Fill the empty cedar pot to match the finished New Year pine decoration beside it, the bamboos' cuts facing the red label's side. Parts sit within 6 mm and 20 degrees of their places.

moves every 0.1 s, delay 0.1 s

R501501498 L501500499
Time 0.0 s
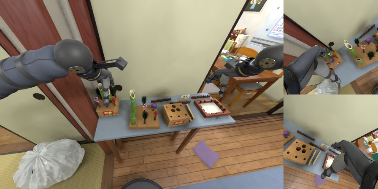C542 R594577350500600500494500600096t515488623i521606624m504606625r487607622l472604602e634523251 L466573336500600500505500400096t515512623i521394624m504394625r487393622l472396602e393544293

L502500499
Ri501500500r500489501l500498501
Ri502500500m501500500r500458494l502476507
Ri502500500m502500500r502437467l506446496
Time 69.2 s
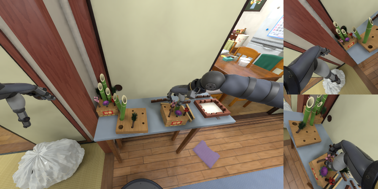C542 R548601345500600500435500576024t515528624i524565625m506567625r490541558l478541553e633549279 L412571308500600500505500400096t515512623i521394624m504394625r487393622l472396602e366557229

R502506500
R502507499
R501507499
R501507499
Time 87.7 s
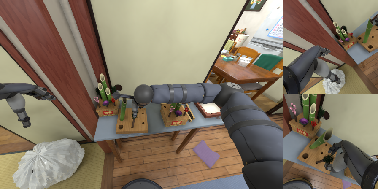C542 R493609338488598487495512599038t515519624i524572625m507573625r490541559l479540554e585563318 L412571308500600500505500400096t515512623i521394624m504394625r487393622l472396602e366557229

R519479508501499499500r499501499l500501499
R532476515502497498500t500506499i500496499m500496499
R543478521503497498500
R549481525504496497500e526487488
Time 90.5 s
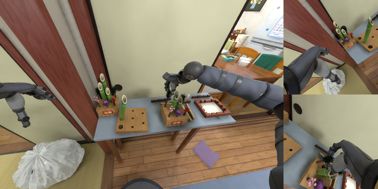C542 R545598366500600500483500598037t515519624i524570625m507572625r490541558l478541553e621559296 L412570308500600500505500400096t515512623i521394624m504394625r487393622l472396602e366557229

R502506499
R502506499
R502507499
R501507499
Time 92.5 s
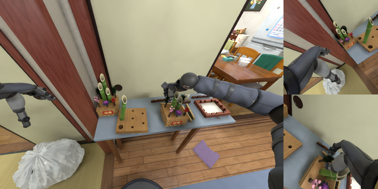C542 R546610366500600500483500598036t516520624i524570625m507572625r490541558l478541553e621563295 L412570308500600500505500400096t515512623i521394624m504394625r487393622l472396602e366557229

Rt501505499i500498500m499497499
Rt500502500i500499500m500499500
Rt500499500i500501500m500501500
Rt500498500i500502500m500502500
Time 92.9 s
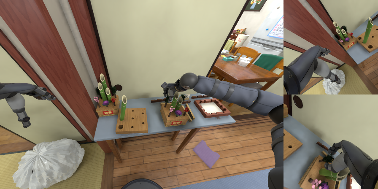C542 R546610366500600500483500598038t516519625i524571625m507572625r490541558l478541553e621563295 L412570308500600500505500400096t515512623i521394624m504394625r487393622l472396602e366557229

Rt500497500i500503500m500503500
Rt500496500i500504500m500504500
Rt500493500i500509500m500508500r500500502l500500502
Rt500495500
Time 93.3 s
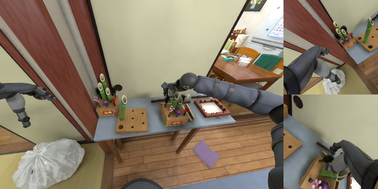C542 R546610366500600500483500598048t515514625i524576625m507577625r490541559l478541553e621563295 L412570308500600500505500400096t515512623i521394624m504394625r487393622l472396602e366557229

Rm500505500l501498503
Rr500500502l501498503
Rl500500503
R501496499r500500502l500500503
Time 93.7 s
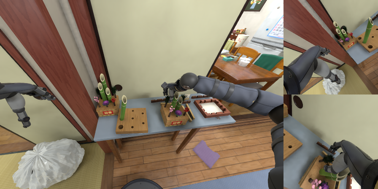C542 R546610366500600500483500598056t515511625i524581625m507582625r490541562l478539557e621563295 L412570308500600500505500400096t515512623i521394624m504394625r487393622l472396602e366557229

R501489499r500500502
R499477498500501500500r500500502
R496466497500503500500r500500502l501500501
R484463493499509501500e475478523
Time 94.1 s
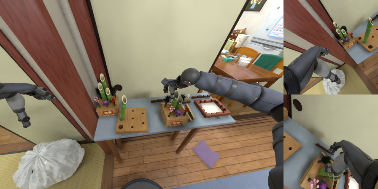C542 R545600366500600500485500599056t515511625i524581625m507582625r490541564l478539559e620560296 L412570308500600500505500400096t515512623i521394624m504394625r487393622l472396602e366557229

R469465489498516502500e463477532
R459470486497522503500r500499501e452478537
R454476484497524503500e442479538
R452480483497526503500r500499501e437479535
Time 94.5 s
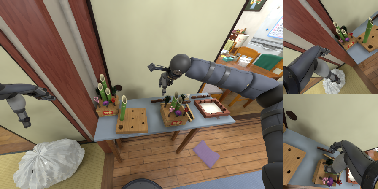C542 R528587360495600497514504599056t515511625i524581625m507582625r490540565l479539559e606551308 L411571308500600500505500400096t515512623i521394624m504394625r487393622l472396602e366557229

R451483482498527504500e431476530
R451485481498527504500e429467522
R451488481499527504500e427459513
R451492481499528505500e425459505
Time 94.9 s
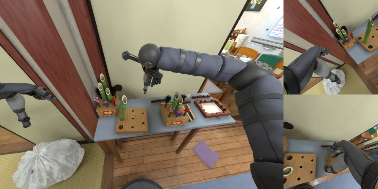C542 R506580353489599497552508585056t515511625i524581625m507582625r490540566l479539559e581538316 L412571308500600500505500400096t515512623i521394624m504394625r487393622l472396602e367557229

R451496481500528505500e424462497
R455501483500525505500e428477495
R462507486501521504500e437496497
R475513490500515503500e453507499
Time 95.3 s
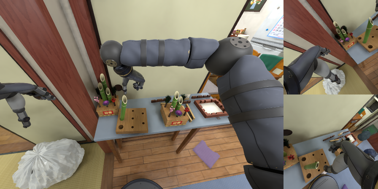C542 R486580346483598503579512561056t515511625i524581625m507582625r490540566l479539559e557528315 L412570308500600500505500400096t515512623i521394624m504394625r487393622l472396602e367557229

R488515494500508502500
R497511497500503501500
hold
R502501499
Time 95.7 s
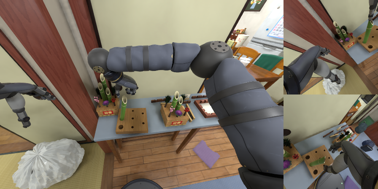C542 R481584345482598504583513554056t515511625i524581625m507582625r490540566l479539559e552530315 L412570308500600500505500400096t515512623i521394624m504394625r487393622l472396602e366557229

hold
Rt500502500i500498500m500498500
R501508499t500505500i500495500m500495500
R499517499
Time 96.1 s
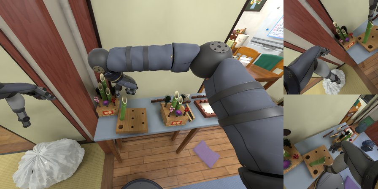C542 R481585345481598504583513554052t516513625i524580625m506580625r490540566l479539559e551531316 L412570308500600500505500400096t515512623i521394624m504394625r487393622l472396602e366557229

R497525499t499505500i500495500m500495500
R496530500501500501500t499504500i500495500m500495500
R496527500t500504500i500495500m500495500
R498519499t500504500i500495500m500495500
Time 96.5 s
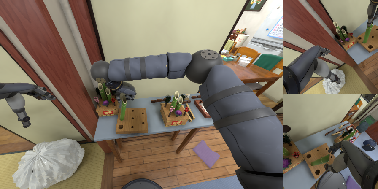C542 R479596345481598505583513555040t515518625i524573625m506574625r490540566l479539559e549537317 L412570308500600500505500400096t515512623i521394624m504394625r487393622l472396602e366557229

R500510498500500500500t500504500i500495500m500495500e486510500
R502503498t500505500i500495500m500495500e487508500
Rt500505500i500495500m500495500
Rt500505500i500495500m500495500
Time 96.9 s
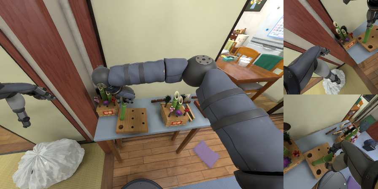C542 R479599345481598505583513554030t515523625i524568625m506568625r490540566l479539559e549539318 L412570308500600500505500400096t515512623i521394624m504394625r487393622l472396602e367557229

Rt500505500i500495500m500495500
Rt500505500i500495500m500495500
Rt500501500i499500500m500495500
Rt500506498i499498499m500498499
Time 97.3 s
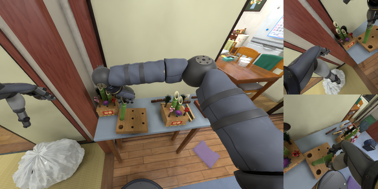C542 R479599345481598505583513554023t515526625i524563626m506563626r490540566l479539559e549540318 L412571308500600500505500400096t515512623i521394624m504394625r487393622l472396602e366557229

R502497499t501514496i499494498m500496497r500501498l500500498
R503491499t502520494i499491497m499493496r500500497
R505484498t502520494i499490497m499491496l501500497
R506481497i498490497r500500497
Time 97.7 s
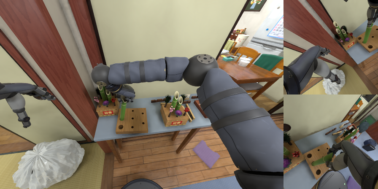C542 R479595345481598505583513554020t515528624i524563625m506563625r490540563l479539557e550538318 L412571308500600500505500400096t515512623i521394624m504394625r487393622l472396602e367557229

R506480497t502518495r500500497l501501498
R506481499500501500500m500492497l500500498
R512477502500503499500r500500497l500500498
R521470504500504498500e499475491
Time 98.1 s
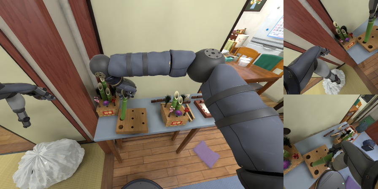C542 R482586346482598505584513553020t515528624i524563625m506563625r490540560l479540555e552533317 L412571308500600500505500400096t515512623i521394624m504394625r487393622l472396602e366557229

R532464507499506498500r500501497l500501498e505457483
R540460509499508498500e506450477
R544460510499509498500e508460479
R546462510499509497500t501518495r500501498l500501498e507470481
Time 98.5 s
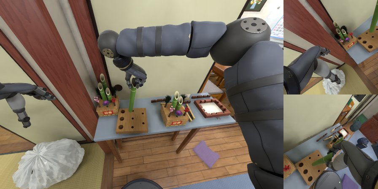C542 R498569350485599506590511543020t515528624i524563625m506563625r490541558l478541553e561514308 L412571308500600500505500400096t515512623i521394624m504394625r487393622l472396602e367557229

R547465511499509497500e505477484
R547466512499509497500e502480485
R548468513498510496500r499502499e500484487
R548469512498510496500e499490491
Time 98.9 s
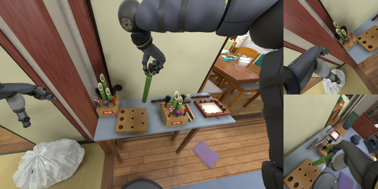C542 R518554356491599505595507530020t515528624i524563625m506563625r490542556l478542551e569505300 L412570308500600500505500400096t515512623i521394624m504394625r487393622l472396602e366557229

R549470512498510497500e500495495
R551471513498510497500e499498498
R552473513498510497500e495497499
R553477513498510496500e489494497
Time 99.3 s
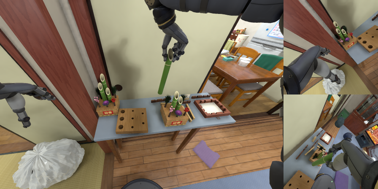C542 R539541361495600502599504515020t515528624i524563625m506563625r489543556l478542551e576502297 L412571308500600500505500400096t515512623i521394624m504394625r487393622l472396602e366557229

R552486512499511496500e487497499
R549499511498510497500e490504505
R534522508499507498500e496510510
R515546503e500513513
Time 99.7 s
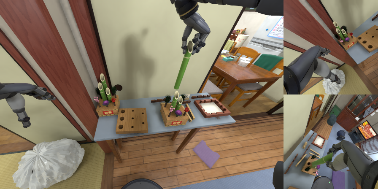C542 R558540367499600500600501501020t515528624i524563625m506563625r489543556l478542551e579502296 L412570308500600500505500400096t515512623i521394624m504394625r487393622l472396602e366557229

R504559500e500516515
R501560498500500500500e498518517
R501555498e498521518
R501549498
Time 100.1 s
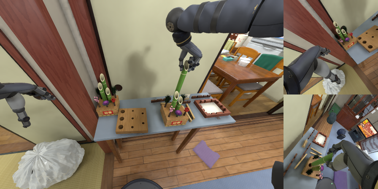C542 R559562367500600500600500501020t515528624i524563625m506563625r489543556l478542551e584507299 L412570308500600500505500400096t515512623i521394624m504394625r487393622l472396602e366557229

R502537498
R502523498
R501512498
R501507498
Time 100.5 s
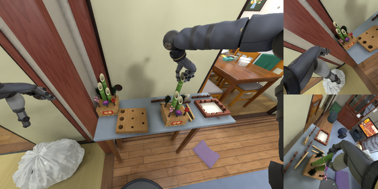C542 R559576367500600500600500501020t515528624i524563625m506563625r489543556l478542551e586514303 L412570308500600500505500400096t515512623i521394624m504394625r487393622l472396602e366557229

hold
hold
hold
hold
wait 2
